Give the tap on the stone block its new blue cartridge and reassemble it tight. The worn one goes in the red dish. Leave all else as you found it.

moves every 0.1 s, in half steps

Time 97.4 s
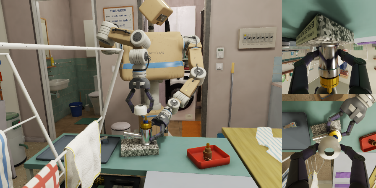C512 R500565460500600501598500482050t500467645i500534646e462478496 L504599461438542434574500432044t500529645i500469646e583539541

R544506508500490500500
R521504505
hold
hold
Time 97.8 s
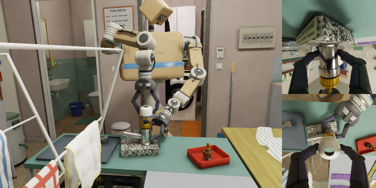C512 R504566460500600501599500485050t500467645i500534646e468480497 L504599461439542434574500432044t500529645i500469646e583539541

hold
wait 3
R498498504
hold
hold
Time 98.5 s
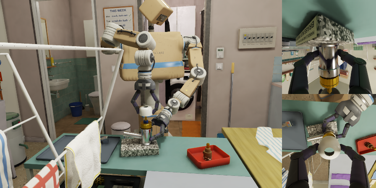C512 R504566460500600501599500485050t500467645i500534646e467480497 L504599461439542434574500432044t500529645i500469646e583539541

hold
R501498504
R500502507501500497500
R500514507
R498526504
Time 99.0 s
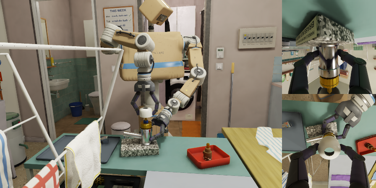C512 R504569461501600501599499485050t500467645i500534646e466481496 L504599461439542433574500432044t500529645i500469646e583539541

R499534503
R501538504
R502528503
R499518503
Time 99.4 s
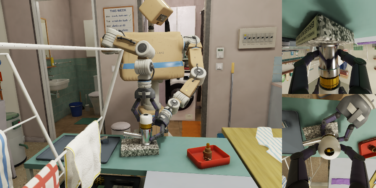C512 R504576460501600501599499485050t500467645i500534646e467486496 L504599461439542434574500432044t500529645i500469646e583539541

R499512503
R499516503
hold
hold
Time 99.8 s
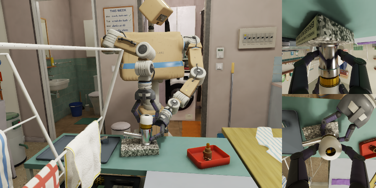C512 R504577460500600501599500485049t500468645i500534646e468487496 L504599461439542433574500432044t500529645i500469646e583539541

hold
R498494504
R498480504
R499464503
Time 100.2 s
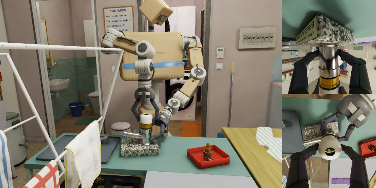C512 R503575460501600501599500485049t500468645i500534646e468486496 L504599461438542434574501432044t500529645i500469646e583540541

R501454504e497468502
R501456504
R501464504
R501478504
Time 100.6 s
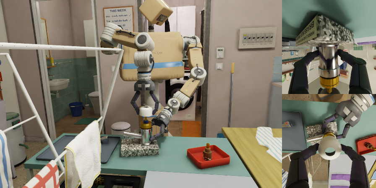C512 R503567460501600501599499485049t500468645i500534646e466480496 L504599461439542434574500432044t500529645i500469646e584540541

R501490504
hold
hold
R499500503502500496500
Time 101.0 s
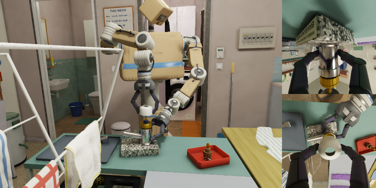C512 R504566460501600501599499485049t500468645i500534646e466479496 L504599461439542434574500432044t500529645i500469646e584540541

R497504502503500491500
R497514502
R498526501
R499534503
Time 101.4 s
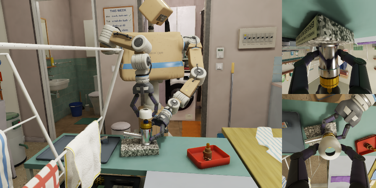C512 R503571460505600503599495485049t500468645i500534646e464482496 L504599461439542434574500432044t500529645i500469646e584540541

R501538504
R501530504
R501520504
R502514503
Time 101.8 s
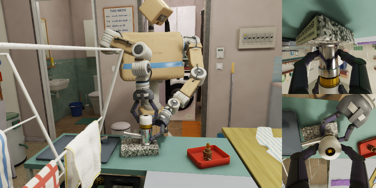C512 R503577460505600503599495485049t500468645i500534646e464486495 L504599461439542434574500432044t500529645i500469646e584540541

R501510504
R501504504
R499500503
hold
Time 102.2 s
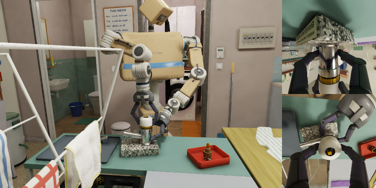C512 R503579460505600503599495485049t500468645i500534646e465488495 L504599461439542434574500432044t500529645i500469646e584540541

hold
R501500504
R501506504
R499512503
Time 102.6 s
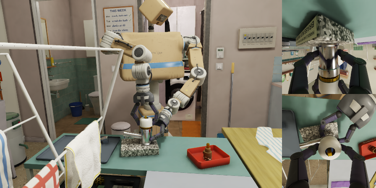C512 R503580460505600503599495485049t500468645i500534646e465488495 L504599461439542433574500432044t500529645i500469646e584540541

R499514503
R501512504
R501512504
R501512504
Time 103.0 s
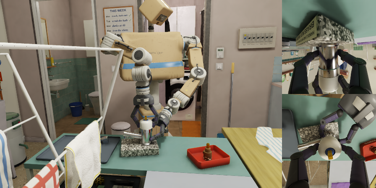C512 R503583460505600502599495485049t500468645i500534646e465490495 L504598461439542433574500432044t500529645i500469646e584540541

R501516504
R501520504
R501524504
hold
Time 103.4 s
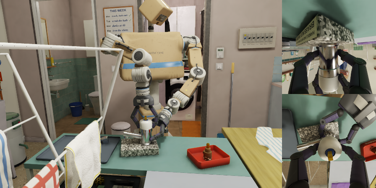C512 R503584460505600502599495485049t500468645i500534645e466491496 L504599461438542434574500432044t500529645i500469646e583540541

hold
hold
R501510504
R501502504
R502496503
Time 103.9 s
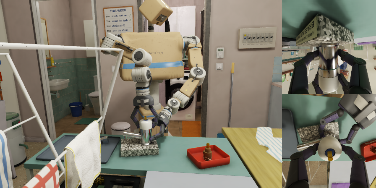C512 R503584460505600502599495485049t500468645i500534646e466491496 L504599461438542434573501432044t500529645i500469646e583540541

R502492503
R502492503
hold
R501492504
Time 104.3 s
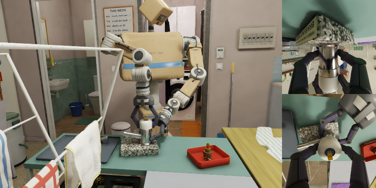C512 R503583460505600503599495485049t500467645i500533646e466491496 L504599461438542434573501432044t500529645i500469646e584540541

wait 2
R501496504t500525492i500463487
R501498504t500509499i500487498
Rt500499500i500501500
R501496504500498500500t500497500i500503500
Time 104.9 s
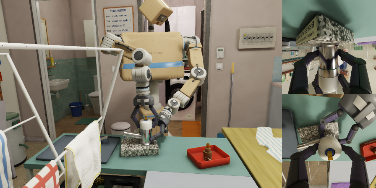C512 R503583460505600502599495485052t500466646i500535646e465491495 L504599461438542434573500432044t500529645i500469646e584540541

R501490504500494500500t500495500i500504500
R501480504500488500500t500490500i500509500
R499464503500478500500t500491500i500508500
R499448503500468500500t500494500i500505500
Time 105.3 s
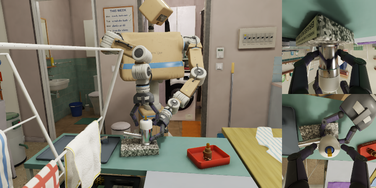C512 R503579460505600503600495495069t500457646i500542646e465488495 L504599461438542434574500432044t500529645i500469646e584540541

R499440503500460500500t500499500
R496440505500456500500t500507500i500493500e507452507
R476452514496450498500t500513500i500488500
R451472524492444496500i500488500
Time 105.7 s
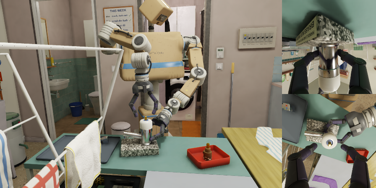C512 R501568461505600503596494528060t500462646i500539646e461477496 L504599461438542434573501432044t500529645i500469646e583540541

R428502530490442492500t500508500i500488499
R416524533489444488500t500503500i500497500
R409534538488444486500t500509498i500487497
R411536539487444487500t500500501i500501501e381524521
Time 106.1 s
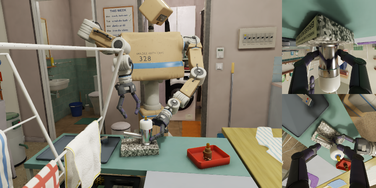C512 R484572467513599498575492566041t500471645i500528646e436475497 L504599461439542434574500432044t500529645i500469646e584540541

R414536537487446487500t500498501e385538530
R411536537487444487500e386540542
R413534535487444487500e392540552
R413538535487444487500e404544558
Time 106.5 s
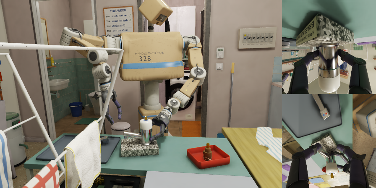C512 R465580474524597495541494591044t500469646i500530647e411483506 L504599461439543434574500432044t500529645i500469646e583539541

R422546531488440489500e428548551
R439552525490440492500e461542532
R464548515495452496500
R487534506499468498500
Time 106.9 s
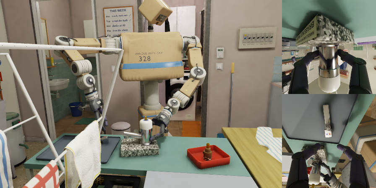C512 R452591480531595500502499600045t500469646i500530647e401491513 L504599461439543433574500432044t500529645i500469646e584540541

R499516503
R501504502498496501500
hold
hold
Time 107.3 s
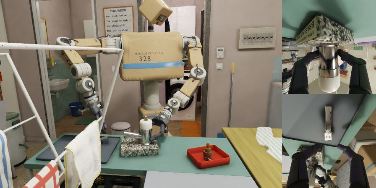C512 R451593480531595502495500600045t500469646i500530647e402492512 L504599461439542434574500432044t500529645i500469646e584540541

R502496503
hold
R501504502
R500518500e505522497
R500532500500498500500t500505500i500495500
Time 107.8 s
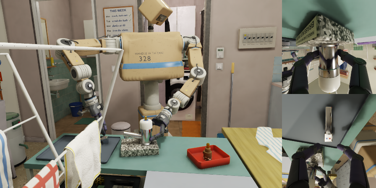C512 R451596479531595502495500600044t500469646i500530647e402494512 L504599461439542434574500432044t500529645i500469646e584540541

R498544501
R500540500t500505500i500495500
R501528502t500505500i500495500
R499514503t500505500i500495500
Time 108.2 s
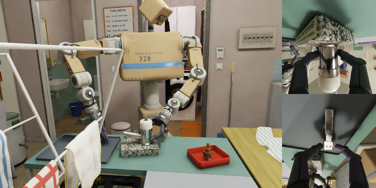C512 R451604479531595502494499600031t500476646i500524647e405499511 L504599461439542434574500432044t500529645i500469646e584540541

Rt500505500i500495500
Rt500505500i500495500
R502498503t500499500i500495500
Rt500506498i500491497
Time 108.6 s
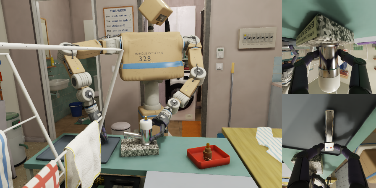C512 R451605479531595502494500600025t500478646i500520647e405500511 L504599461439542434574500432044t500529645i500469646e584540541

R501490502t500518492i500474488
R501480502t500530485i500461477
R502462503t500532483i500458474
R503440501t500531484
